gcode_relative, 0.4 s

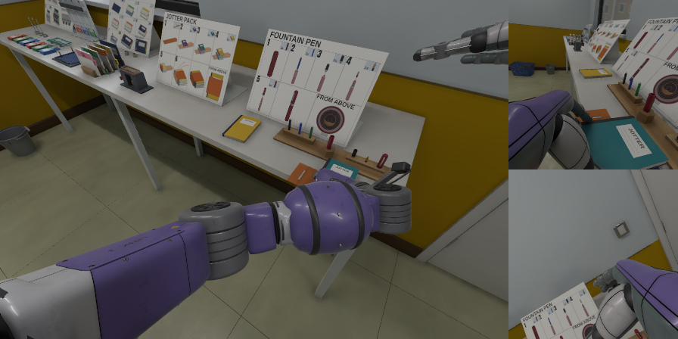R 546 -164 399, 65 64 -40, 70 -71 0, 96, tips 15 -12 123, 21 105 124, 4 106 126, -12 107 122. L 574 -86 48, 60 -18 -78, -33 -94 -3, 58, tips 15 2 125, 16 -97 126, 6 -45 63, -10 -43 56. Base. Head 14 46. Camera 140 19 511, 68 17 -72, 24 -97 0

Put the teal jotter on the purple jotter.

T2 G91 G1 X0.6 Y0.6 Z-16.5 A-0.2 B-0.7 C0.1 S42.9
